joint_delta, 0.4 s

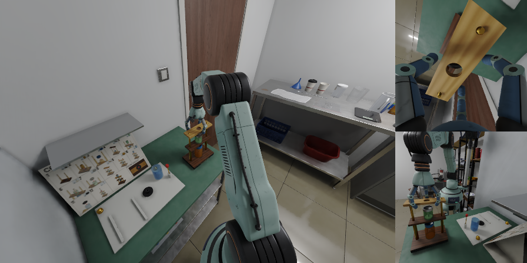R joints 28 36 76 3 65 -31, 524 -271 269, 1 1 -100, 100 3 1, 92, tips 0 -57 147, 45 27 147, -45 27 146. Torso joints 319. Base. Camera 32 154 781, 58 -51 -64, -66 -75 0

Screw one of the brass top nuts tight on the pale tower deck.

R500494489500517501499t500503500i501501500m499499500
